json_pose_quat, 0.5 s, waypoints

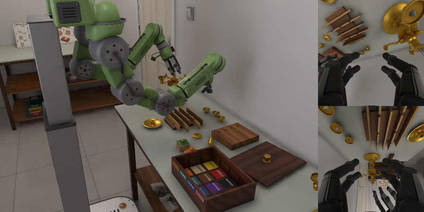R 576 31 973, 4 67 -74, -100 5 0, 54, tips 18 -35 147, 18 35 147, -18 34 146, -18 -34 146. L 539 194 1032, 43 -20 -88, 44 90 1, 53, tips 18 35 147, 18 -34 146, -18 -35 146, -18 35 147. Base. Camera -123 -1127 1495, 35 84 -42, 92 -40 -2
{"right": {"position": [0.576, 0.031, 0.973], "rotation": [0.262, -0.643, 0.677, 0.245], "gripper": 0.054, "thumb": [0.018, -0.035, 0.147], "index": [0.018, 0.035, 0.147], "middle": [-0.018, 0.034, 0.146], "ring": [-0.018, -0.034, 0.146]}, "left": {"position": [0.539, 0.194, 1.032], "rotation": [0.237, 0.219, 0.945, -0.049], "gripper": 0.053, "thumb": [0.018, 0.035, 0.147], "index": [0.018, -0.034, 0.146], "middle": [-0.018, -0.035, 0.146], "ring": [-0.018, 0.035, 0.147]}, "base": [0.000, 0.000, 0.000]}

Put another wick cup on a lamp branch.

{"right": {"position": [0.611, -0.080, 0.944], "rotation": [0.260, -0.643, 0.678, 0.244], "index": [0.018, 0.035, 0.146], "middle": [-0.018, 0.035, 0.146], "ring": [-0.018, -0.035, 0.146]}, "left": {"position": [0.625, 0.117, 0.939], "rotation": [0.320, 0.145, 0.935, -0.043], "thumb": [0.019, 0.034, 0.147], "index": [0.018, -0.035, 0.146]}}
